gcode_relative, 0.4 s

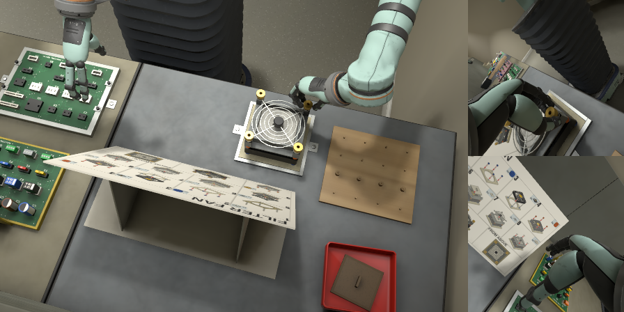R 462 16 245, 0 0 -100, 100 0 0, 81, tips 13 -10 103, 18 89 104, 3 90 105. L 336 416 96, 0 0 -100, 24 97 0, 17, tips 15 -23 104, 20 -53 106, 5 -52 105. Base. Camera 841 386 933, -38 -10 -92, -25 97 0

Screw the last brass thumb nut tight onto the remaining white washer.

T2 G91 G1 X-0.2 Y-0.2 Z0.1 A0.0 B0.1 C2.3 S28.3
T2 M100 (thumb) -1.8 2.8 0.3
T2 M100 (index) 0.1 -6.2 0.2
T2 M100 (middle) 0.0 -7.0 0.6
